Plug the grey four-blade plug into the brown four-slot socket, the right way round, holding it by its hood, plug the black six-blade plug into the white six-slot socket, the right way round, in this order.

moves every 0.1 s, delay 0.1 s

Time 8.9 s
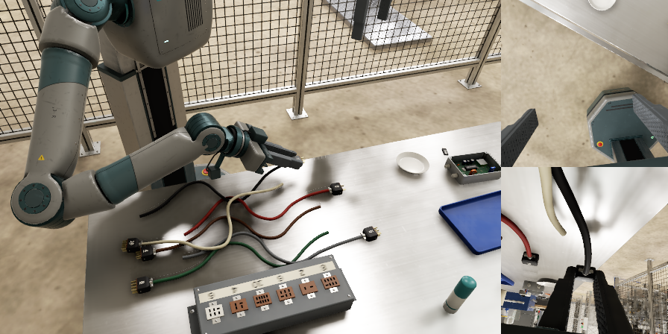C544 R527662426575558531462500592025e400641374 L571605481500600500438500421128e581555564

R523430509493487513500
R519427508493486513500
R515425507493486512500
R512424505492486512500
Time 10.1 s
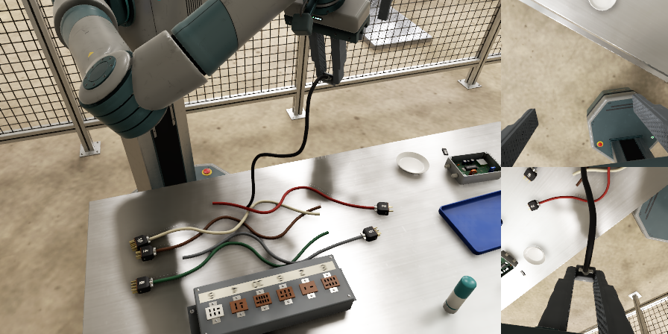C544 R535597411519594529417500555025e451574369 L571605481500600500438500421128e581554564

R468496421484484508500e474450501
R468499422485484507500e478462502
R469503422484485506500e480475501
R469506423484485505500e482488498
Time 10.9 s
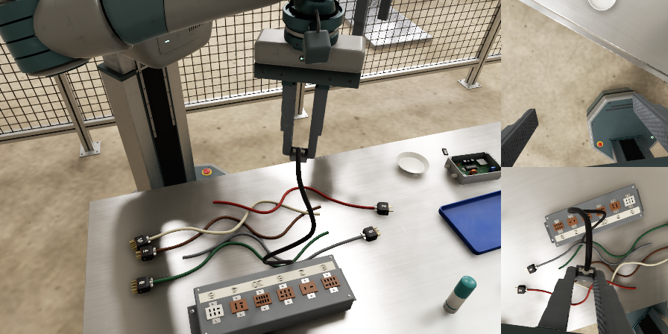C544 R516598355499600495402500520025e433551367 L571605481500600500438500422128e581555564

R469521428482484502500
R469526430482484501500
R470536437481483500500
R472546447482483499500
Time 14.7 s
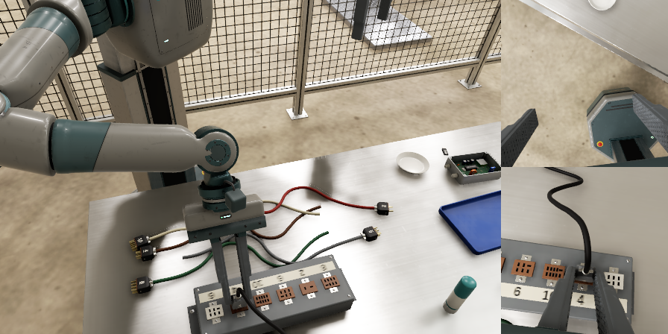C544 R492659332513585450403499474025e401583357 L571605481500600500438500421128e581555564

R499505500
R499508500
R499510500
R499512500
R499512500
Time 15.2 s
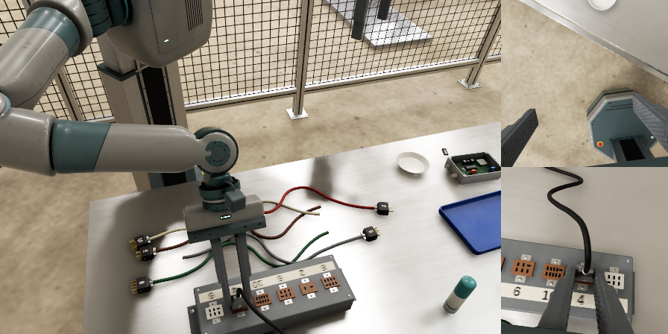C544 R492660332513585449403500474025e401583357 L571604481500600500438500421128e581555564

R499513500
hold
R499509500
R499506500
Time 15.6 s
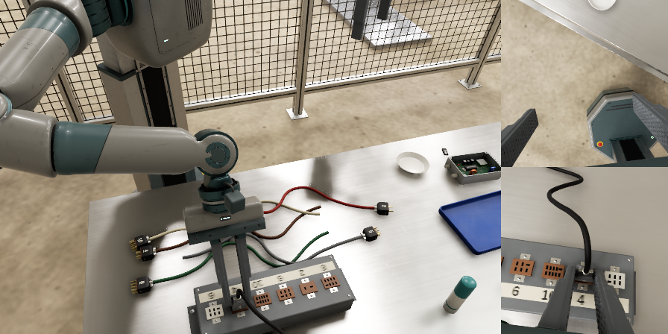C544 R492661332514585449403500474025e401584357 L571604481500600500438500421128e581555564

R499503500
R499500500
R499498500
R500497500
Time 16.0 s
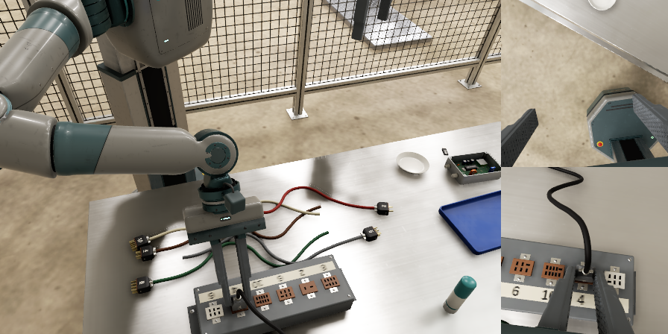C544 R492661332513585449403500474025e401584357 L571605481500600500438500421128e581555564

hold
hold
R500498500500500500510
R499498501499500500509
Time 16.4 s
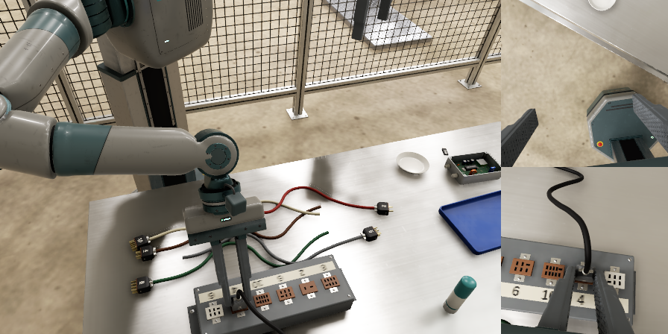C544 R492661332513586450403500474025e401584357 L571605481500600500438500421128e581555564

R498491506
R497481513500500500500
R500468523503503500500
R504461531506507501500
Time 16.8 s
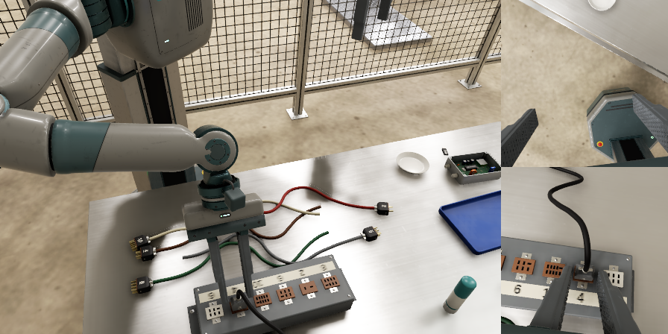C544 R492658333513586450403500474034e400583357 L571605481500600500438500421128e581555564

R515467533511514502500
R526479532516520502503e550486501
R533492530520524502500e557491503
R536497528521526500500
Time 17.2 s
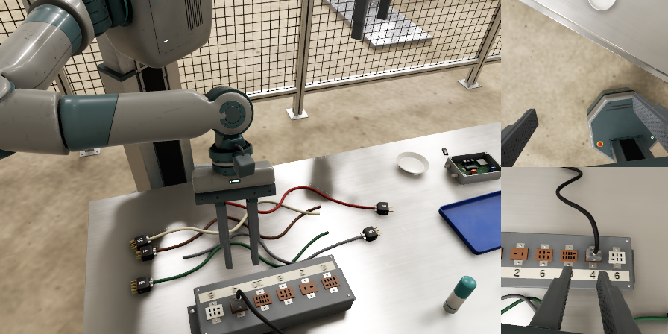C544 R494648342507590457401500484034e408577358 L571604481500600500438500421128e581554564

R536500527521526498500
R536499526520525496500
R535501526520525494500
R535501525520525493503
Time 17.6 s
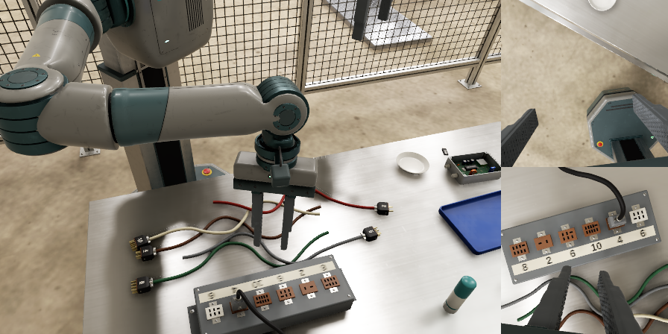C544 R509647353497599484402500520037e425577360 L571605481500600500438500421128e581555564

R536501525519525491500
R537501525518525490500
R537501525517525488500
R537501524516525487500
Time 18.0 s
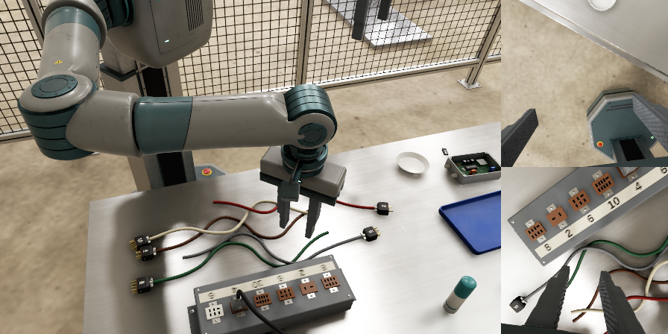C544 R520648361502600505411500545040e433581362 L571605481500600500438500421128e581555564

R536500524515525485500
R536500524515526484500e492517498
R536500524513526483503 Le500500498
R537500523512526482500
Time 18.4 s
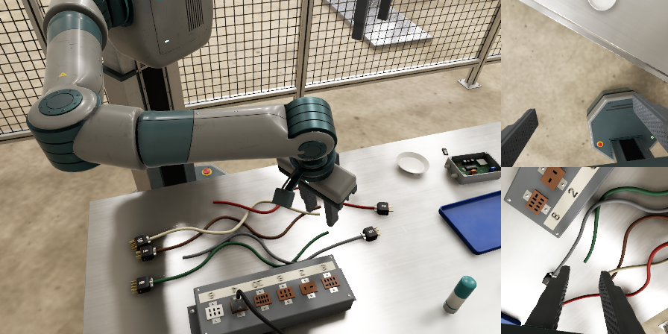C544 R533648370521595521429500570040e433587362 L571605481500600500438500421128e581555564

R537499524510525481500
R537501524509525480500
R537501524507525479500
R536501523506525479500
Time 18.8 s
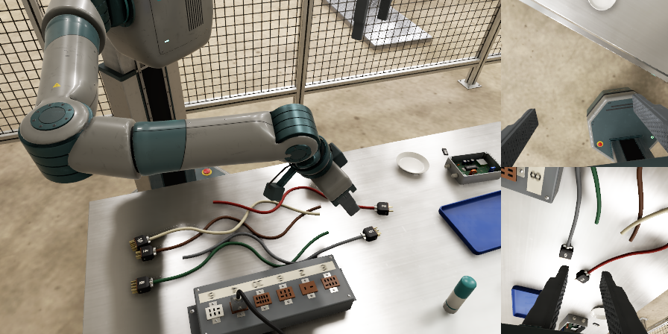C544 R547649379550583523458500591043e428592361 L571605481500600500438500421128e581554564

R533503522504523480500e501529504
R532505522503521481503e506536507
R530508521501520481500e511546511
R529511520501520482500
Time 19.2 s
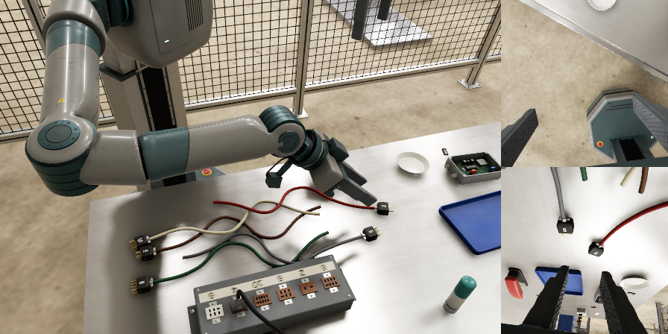C544 R558650386570570511483500599043e428601362 L571605481500600500438500421128e581554564

R525517518500517484500
R520521513499514487500
R512521508499510491500
R506518504499506495500
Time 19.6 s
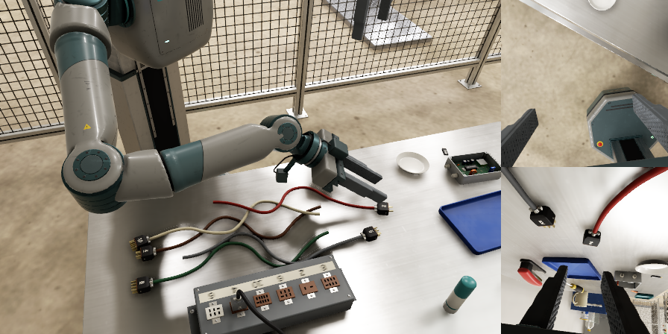C544 R568655393583555495506500600046e432620368 L571605481500600500438500421128e581554564

R501511502
hold
R499501500
hold
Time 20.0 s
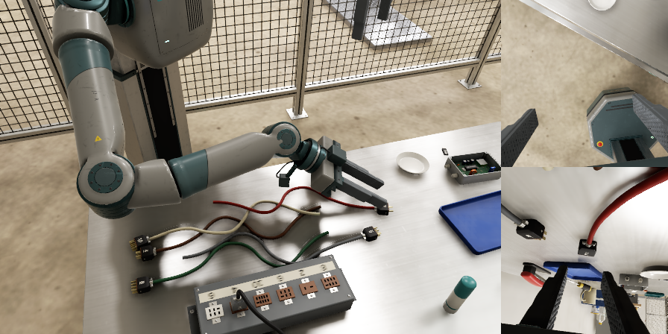C544 R571661394586550489513500599046e433628372 L571605481500600500438500421128e581554564

hold
R501506501500501499493
R503514500500501498500e502511506
R505521500500501497500e503516509
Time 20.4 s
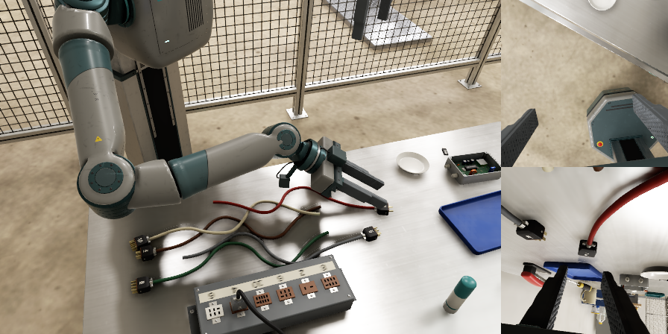C544 R571662394586550489513500599040e433629372 L571605481500600500438500421128e581554564

R505522500499501497500
R504519500e502521512
R503513500e501520512
R501507500500501499500e501514509
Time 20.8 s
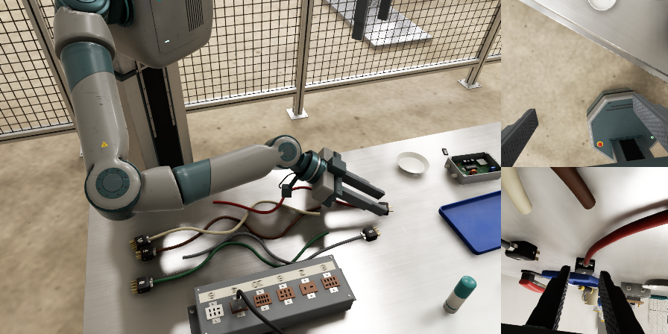C544 R573669394587547488514500599039e433635375 L571605481500600500438500421128e581554564

hold
hold
R499498500500500500461
hold
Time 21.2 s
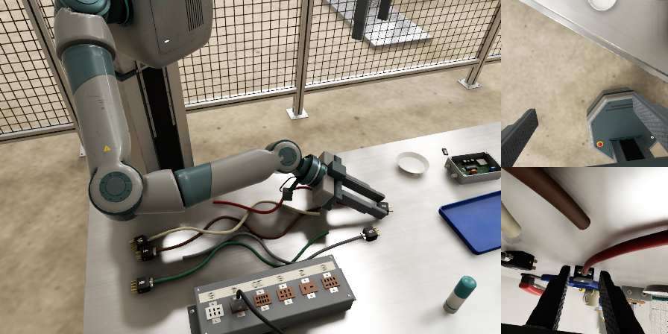C544 R573672394588547487515500599039e433638377 L571605481500600500438500421128e581554564

hold
hold
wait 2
R496490499 L495501493496500503493
R493482498 L492502486492500506483
